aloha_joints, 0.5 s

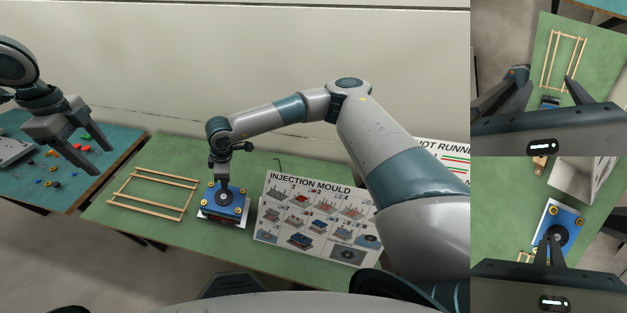R joints 91 17 -100 117 -95 81 -164, 464 2 1020, 0 0 -100, -100 8 0, 8. L joints 134 62 -125 122 -71 85 -35, 477 358 1198, 0 0 -100, 100 4 0, 84. Torso joints 823. Base. Camera 134 -5 1547, 67 -7 -74, -10 -100 0
[2.336, 1.088, -2.176, 2.131, -1.244, 1.475, -0.609, 0.66, 1.582, 0.291, -1.752, 2.047, -1.650, 1.411, -2.866, 0.06, 0.823, 0.000, 0.000, 0.000]

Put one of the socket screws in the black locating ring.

[2.336, 1.088, -2.176, 2.131, -1.244, 1.475, -0.610, 0.66, 1.556, 0.295, -1.771, 2.045, -1.686, 1.398, -2.866, 0.00, 0.823, 0.000, 0.000, 0.000]
